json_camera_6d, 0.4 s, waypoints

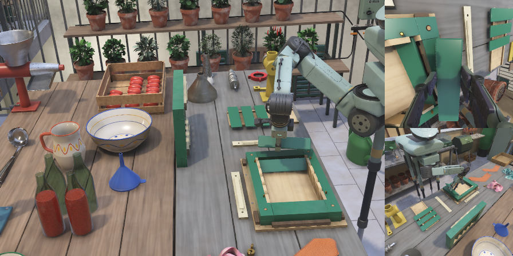R 312 46 1654, 13 50 86, 13 -87 48, 47. Base. Camera 1848, -5 -87 -50
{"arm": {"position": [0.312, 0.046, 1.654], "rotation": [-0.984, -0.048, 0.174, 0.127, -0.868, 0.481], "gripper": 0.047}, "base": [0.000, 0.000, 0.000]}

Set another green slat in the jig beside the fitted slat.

{"arm": {"position": [0.303, 0.094, 1.617], "rotation": [-0.999, 0.050, 0.007, -0.044, -0.930, 0.364], "gripper": 0.039}, "base": [0.000, 0.000, 0.000]}
